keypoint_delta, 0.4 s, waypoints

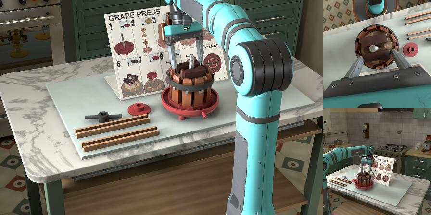R 87 751 1519, 14 93 -33, -92 0 -39, 81. Camera 914, 0 52 86, 100 -1 0

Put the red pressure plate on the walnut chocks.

R498493501504501502496501499
